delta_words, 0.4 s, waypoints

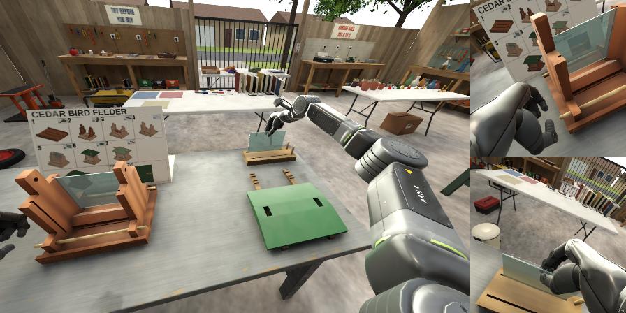R 177 361 680, -30 95 2, -16 -7 98, 0, tips 15 40 124, 24 53 125, 7 53 125, -10 42 56, -22 41 51. L -499 423 189, 30 95 6, 22 0 -98, 8, tips 18 -30 106, 18 -63 108, 7 -43 74, -10 -40 66, -22 -39 59. Base. Head -28 31. Camera 492, 3 60 80, 100 -5 0

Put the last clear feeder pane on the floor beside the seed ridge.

R right 1 up 35t502517494i498494498m499491496r500500500l500501499 L right 0 tipaway 0 open 1i500500500m500500500r500500500l500500500 B500500500 E501500
